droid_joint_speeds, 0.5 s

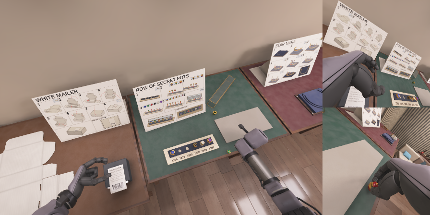R joints -13 33 84 -6 -69 93, 327 -593 37, 0 0 -100, 13 -99 0, 13, tips 14 33 124, 22 61 125, 5 60 125, -12 43 56, -28 40 51. L joints -26 24 134 53 -51 51, 369 171 236, 8 -90 -43, -96 -19 22, 48, tips 15 -15 124, 23 -79 125, 5 -78 126, -11 -41 66, -27 -38 59. Torso joints 581. Base. Head -17 60. Camera 223 -20 877, 47 -15 -87, -30 -96 0

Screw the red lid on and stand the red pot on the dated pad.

[0.04, -0.02, -0.03, -0.02, -0.07, 0.06, 1.00, 0.003, 0.028, -0.010, -0.002, -0.012, -0.004, 0.000, -0.011, -0.005, 0.000, -0.001, 0.002, 0.000, 0.000, 0.002, 0.00, 0.00, 0.00, 0.00, 0.00, 0.00, 0.50, 0.000, 0.000, 0.000, 0.000, 0.000, 0.000, 0.000, 0.000, 0.000, 0.000, 0.000, 0.000, 0.000, 0.000, 0.000, 0.000, 0.000, 0.000, 0.000, 0.00, 0.00]
